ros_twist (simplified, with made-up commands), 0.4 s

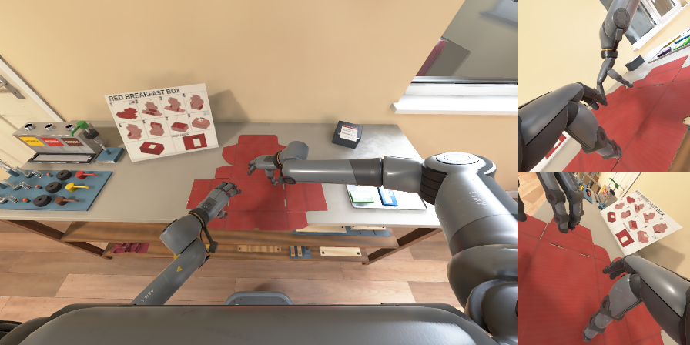R 580 -16 56, 5 4 -100, 50 86 6, 96, tips 17 -13 121, 29 106 123, 6 107 125, -18 107 121. L 448 102 79, 46 -25 -85, -74 43 -52, 82, tips 17 2 124, 28 -96 125, 6 -97 125, -17 -94 121. Base. Head 0 52. Camera 125 0 669, 62 0 -79, 0 -100 0

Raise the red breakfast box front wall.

right_twist: {linear: {x: -0.038, y: 0.066, z: -0.052}, angular: {x: -0.10, y: 0.11, z: 0.29}}
right_gripper: {position: 0.096}
right_thumb: {thumb_x: 0.000, thumb_y: 0.000, thumb_z: 0.000}
right_index: {index_x: 0.000, index_y: 0.000, index_z: 0.000}
right_middle: {middle_x: 0.000, middle_y: 0.000, middle_z: 0.000}
right_ring: {ring_x: 0.000, ring_y: 0.000, ring_z: 0.000}
left_twist: {linear: {x: -0.160, y: -0.027, z: -0.082}, angular: {x: -0.12, y: -0.18, z: -0.21}}
left_gripper: {position: 0.068}
left_thumb: {thumb_x: 0.000, thumb_y: -0.014, thumb_z: 0.000}
left_index: {index_x: -0.001, index_y: 0.015, index_z: 0.000}
left_middle: {middle_x: 0.000, middle_y: 0.015, middle_z: 0.000}
left_ring: {ring_x: 0.001, ring_y: 0.010, ring_z: 0.000}
cmd_vel: {linear: {x: 0.000, y: 0.000}, angular: {z: 0.000}}
head: {pan: 0.00, tilt: 0.00}
